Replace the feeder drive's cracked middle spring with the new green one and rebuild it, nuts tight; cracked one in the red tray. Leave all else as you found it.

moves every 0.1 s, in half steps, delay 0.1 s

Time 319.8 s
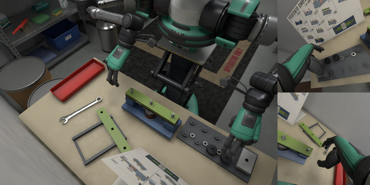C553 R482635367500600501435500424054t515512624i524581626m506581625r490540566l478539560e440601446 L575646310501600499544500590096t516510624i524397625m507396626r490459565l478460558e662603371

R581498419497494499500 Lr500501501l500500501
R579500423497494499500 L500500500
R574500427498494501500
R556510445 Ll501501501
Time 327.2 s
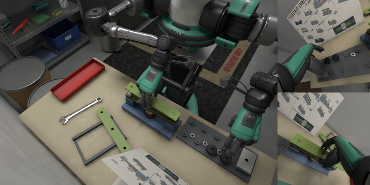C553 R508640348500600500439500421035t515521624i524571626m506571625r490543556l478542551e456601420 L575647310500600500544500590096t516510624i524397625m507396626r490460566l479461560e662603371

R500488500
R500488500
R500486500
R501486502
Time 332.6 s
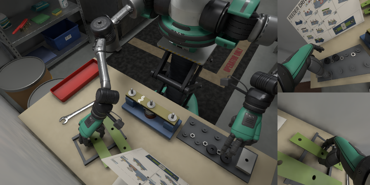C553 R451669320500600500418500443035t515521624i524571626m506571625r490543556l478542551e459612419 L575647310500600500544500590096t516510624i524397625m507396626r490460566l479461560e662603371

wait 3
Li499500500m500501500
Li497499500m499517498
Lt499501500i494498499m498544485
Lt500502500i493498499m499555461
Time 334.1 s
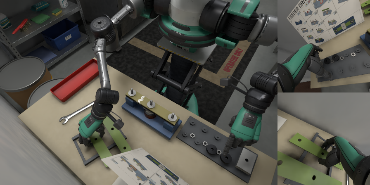C553 R451669320500600500418500443035t514521624i524571626m506571625r490543556l478542551e459612419 L573646311499600500543500590068t515510624i515398625m506457575r490460566l479461560e661603370

Rt500499500i500501500m500501500 L441478530501484506500t500488501i500512501
R498496501t500499500i500502500m500502500 L437476530501482506500t500491498
R499474503t500499500i500502500m500503500 L433474532502482508500t500489492i500509491
R499450507t500498500i500503500m500503500 L433474532502480508500t500487483i500510486
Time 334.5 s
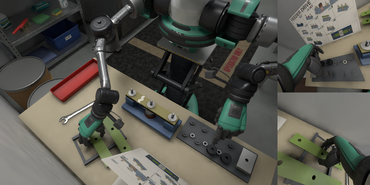C553 R450667320500600500418500443040t514519624i524573626m506574626r490543556l478542551e458611419 L560641317494600500531502595045t516494622i515412625m506457575r490460566l479461560e654599360

R493444537t500493500i500509500m500508500r500499504l500499502 L436474533503480505500t501490485i501510483
R487454570500498500500t500494500i500508499l501497503 L436476533503482505500t500490489i501509489
R480470594r500498507l501498505 L434478533501482506500t499499499i499499501
R480482602502496499500l500499503 L432480534502482508500t500495499i500502501m500500498r500499498l500499498e429470447
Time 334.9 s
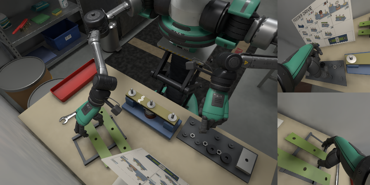C553 R448657332499600499418499442053t514513624i524581625m506581626r490541560l479539555e448607430 L547636324490599500517501598027t516482607i516423609m506457575r490460566l479461560e642595347

R479488605r500501503l500500502 L432488534502482508500i500502498m500500499r500499500l500499500e424468452
R479488605502496499500r500500502l500500502 L434496533501482506500t501498498i501502496
R480488607r500500502l501499502 L439510531503482505500t500498499i500501498m500500501r500500501l500500501
R480486607502496499500r500499503l501500502 L448522527503486505500t500501499i500501499
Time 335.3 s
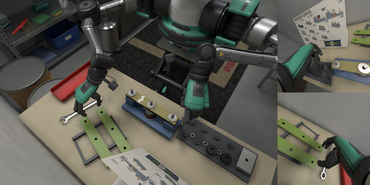C553 R444655353499600499420499440054t514512624i524582625m506582626r490541564l478539558e438606451 L532635331485599500504501600024t516480607i516424608m506457574r490459566l479460560e625589338

R482486606r500500501l501500502 L470534516502492504500t500498499i501506498m500500499r500500499l500500499
R481486604501496497500r500499501 L490540507t501500500i500502500m501500500r499500500l500501500
R481486604l500500501 L500528500t500499500i500502500
R481488604502496499500 Lt500495499i500504499m500500498r500500498l500500498
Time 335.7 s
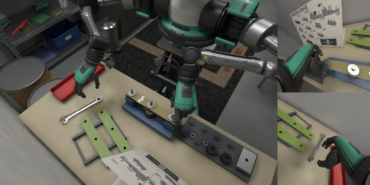C553 R440652375500600499421499438054t514512624i524582625m506582626r490540566l479539559e435604474 L528642333483599500501500600022t517479606i517428607m507457574r490460566l479461560e619591336

R481488604502496499500 Lt500501500i500501500m499500500r501500500l501500500
R479488605502496499500 Lt500501501i500499501
R481486604502496499500 Lt500502501m500500502r500500501l500500501
R480488602
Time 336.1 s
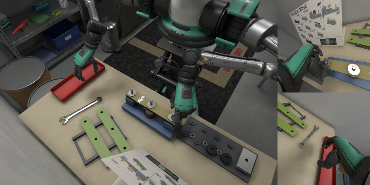C553 R435649397500600500423500436054t514512624i524582625m506582626r490540566l479539560e440601498 L528643333483599500501500600021t516479607i517428608m506457574r491460566l479461559e619591336

R482488597502498499500
R482488588500496500500
R485490571
R490492553
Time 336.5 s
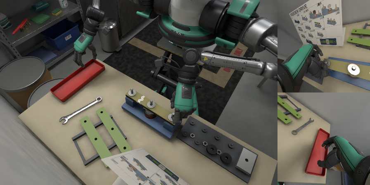C553 R432647414499600500424499434054t514512624i524582625m506582626r490540566l479539560e449598514 L528642333483599500501500600021t516479607i517428608m506457574r490460566l478461559e619591336

R496496529
L500500500
hold
hold
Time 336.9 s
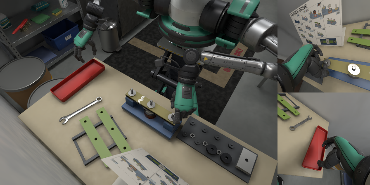C553 R431646419500600500425500434054t514512624i524582625m506582626r490540566l479539560e455596521 L528643333483599500501500600021t516479607i517428608m506457574r490460566l478461559e619591336

L501520502
L501542502500498500500
L501548502e492512497
L500540500
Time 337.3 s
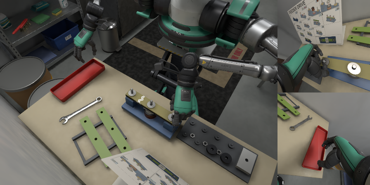C553 R431646419500600500425500434054t514512624i524582625m506582626r490540566l479539560e455596521 L529649333483599500500500600021t516479607i517428608m506457574r490460566l478461559e619593335

L500522500
hold
hold
L500502500
Lt501497500i500503500
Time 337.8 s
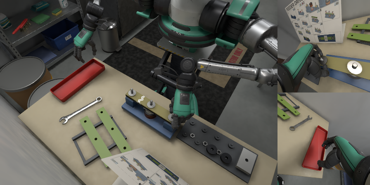C553 R431646419500600500425500434054t514512624i524582625m506582626r490540566l479539560e454596521 L528652333483599500500500600021t516479606i517428608m506457574r490460566l478461559e618594335

Lt501495500i500505500
hold
Li500505500
Lt500500499i501502499
Lt500497499i501505498m500500497r500500498l501500498
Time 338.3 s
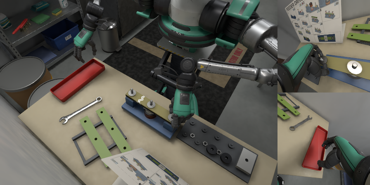C553 R431646419500600500425500434054t514512624i524582625m506582626r490540566l479539560e454596521 L528652333483599500500500600016t517476606i517431608m506457574r490460566l478461559e618594335

Lt500493497i501508496r500500497
Lt500492498i501508497m500500497l501500497
L500500500t500491498i501510497m500500497r500500497
L500498500m500500497r500500497l501500498
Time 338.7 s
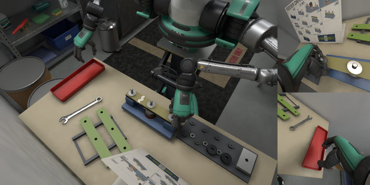C553 R431646419500600500425500434054t514512624i524582625m506582626r490540566l479539560e454596521 L528652333483599500500500600016t517475606i517432607m506457571r490460563l479461557e618594335

L500496500t500491497i502510496m500500497l500500498
L500490500m500500497r500500497l500500498
L500482500
L500478500m500500497r500499497l500499498
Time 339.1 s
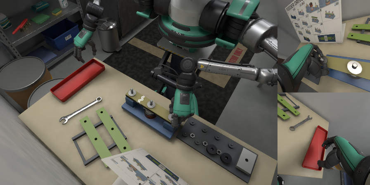C553 R431646419500600500425500434054t514512624i524582625m506582626r490540566l479539560e454596521 L528651333483599500500500600016t517475607i517433608m506456568r490460560l479461554e619594335

L500478500t500494498i501507497m500500497l500499498
L500478500t499497498i500504498m500500497
L500476500m500499498r499499499l500499499
L500468500
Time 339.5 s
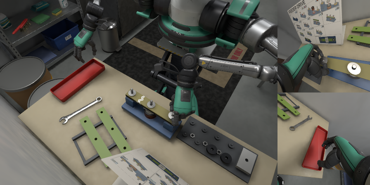C553 R431646419500600500425500434054t514512624i524582625m506582626r490540566l479539560e454596521 L528646333483599500500500600015t517475607i517433608m506456564r491459558l479460552e619592336

L503458501t500496498i501505498r499499499l500499499
L521448503500502500500t500495498i501507497r500499499l500499499
L544448504t500498499i501505498
R501498502 L566466491500502500500e580500533
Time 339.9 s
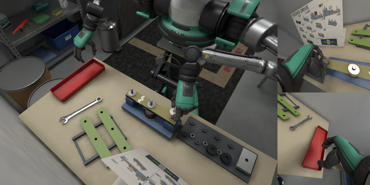C553 R431646419500600500425500434054t514512624i524582625m506582626r490540566l479539560e454596521 L531637333483599500501500600015t517474606i517432608m506456563r490458556l478458551e624590338

L577496477500504500500r500499500e593516547
L565538474e580530544
L544574481500502500500t500496498i501505498e553532532
L522572494500502500500t500495498i501506498
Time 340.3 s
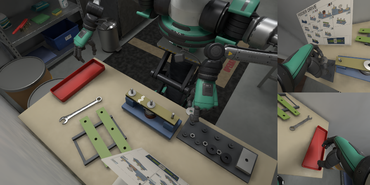C553 R431646419500600500425500434054t514512624i524582625m506582626r490540566l479539560e455596521 L545640329483598500503500600015t517475607i517432608m506455563r490457556l478458551e640595346

L507538501t500494498i501507497
Lt500493497i501508496
Lt500496498i501505498m500499499r500500499
Lt500497498
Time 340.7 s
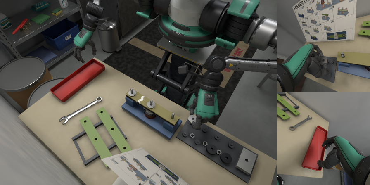C553 R431646419500600500425500434054t514512624i524582625m506582626r490540566l479539560e455596521 L547647329483599500504500600015t517474607i517433608m506455563r490457556l478458551e642596347

hold
L501500497500502500500m500500501r500500501
L504506494500508500500
R500500500 L507512488500518500500
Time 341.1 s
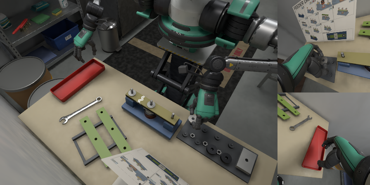C553 R431646419500600500425500434054t514512624i524582625m506582626r490540566l479539560e455596521 L547647329483599501505500600016t518474607i518432608m506455563r490457556l478458551e643597348

L516518482500526500500
L522522481500532500500
L529526486500534500500
L532526494500536500500i500505498
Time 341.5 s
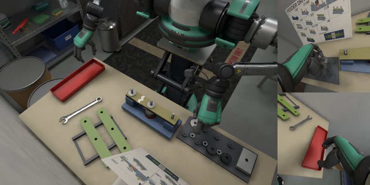C553 R431646419500600500425500434054t514512624i524582625m506582626r490540566l479539560e455596521 L550651325484599504524500597016t518474607i518432608m506455564r490457557l478458551e651600356

L536524501500536500500t499496498i500506498r500500499
L537524509500536500500t500495498m500500499
L539526517500536500500t500497498i501504498
L538526520500536500500
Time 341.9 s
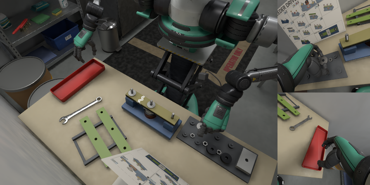C553 R431646419500600500425500434054t514512624i524582625m506582626r490540566l479539560e455596521 L557656326486599508546500589016t517474607i517432608m506455563r490457556l478458551e658601365

L535528517500534500500
L528532513501528502500t499498499m500500501
L517538508500518500500
L506540504500508500500
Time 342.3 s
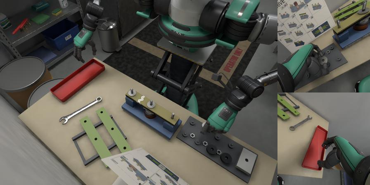C553 R431646419500600500425500434054t514512624i524582625m506582626r490540566l479539560e455596521 L564662329487599511565500576016t518474606i517432608m506455563r490457556l478458551e664602375

L501528502
L500510500
hold
hold
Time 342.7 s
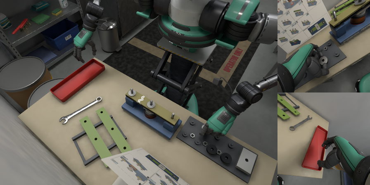C553 R431646419500600500425500434054t514512624i524582625m506582626r490540566l479539560e455596521 L565668330488599511568500573016t517474606i517432608m506455564r490457556l478458551e664601375

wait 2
L498502501
L498504501
L500506500
hold
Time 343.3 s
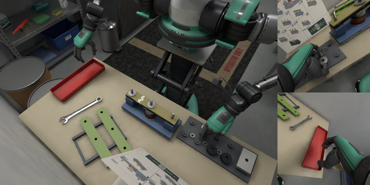C553 R431646419500600500425500434054t514512624i524582625m506582626r490540566l479539560e455596521 L564669330488599511568500573016t517474606i517432608m506455564r490457556l478458551e663601374

L500502500
L500502500
L500502500
L500502500
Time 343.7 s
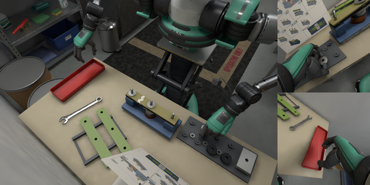C553 R431646419500600500425500434054t514512624i524582625m506582626r490540566l479539560e455596521 L565669330488599511568500573016t517474606i517432608m506455564r490457556l478458551e663601374

L500502500
L500502500
hold
L500502500
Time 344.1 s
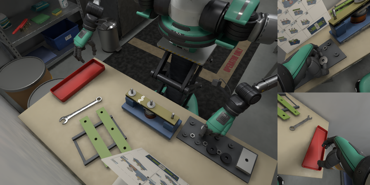C553 R431646419500600500425500434054t514512624i524582625m506582626r490540566l479539560e455596521 L565670330488599511568500573016t517474606i517432608m506455564r490457556l478458551e663601374

hold
L500502500
L500502500
L500502500
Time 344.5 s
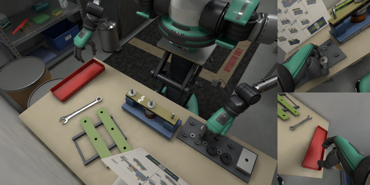C553 R431646419500600500425500434054t514512624i524582625m506582626r490540566l479539560e455596521 L565670330488599511568500573016t517474606i517432608m506455564r490457556l478458551e663601374

L500502500
L500502500
L500500500
Lt500497498i500505499
hold
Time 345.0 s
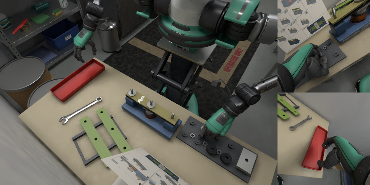C553 R431646419500600500425500434054t514512624i524582625m506582626r490540566l479539560e455596521 L564671330488599511568500573016t517474606i518432607m506455564r490457556l478458551e663601374

Lm500500499
hold
L500500500
Li501504499
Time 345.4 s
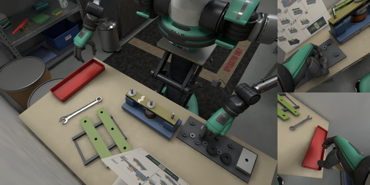C553 R431646419500600500425500434054t514512624i524582625m506582626r490540566l479539560e455596521 L564671330488599511568500573016t517474606i517432608m506455563r490457556l478458551e663601374

Lt500499499i500502499
Lt500501500i500499500
hold
Lt500502500i500498500
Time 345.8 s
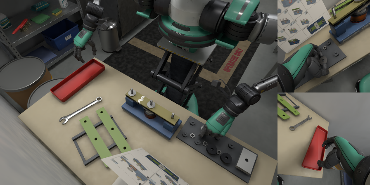C553 R431646419500600500425500434054t514512624i524582625m506582626r490540566l479539560e455596521 L564671330488599511568500573017t517475606i517432608m506455563r490457556l478458551e663601374

Lt499504500i499496500m500501502r500501501l500501501
Lm500501505r500503503
L500480500m500500506r500502506l501502505
L498452501500498500500i500499500m500500506r500500505l501501504
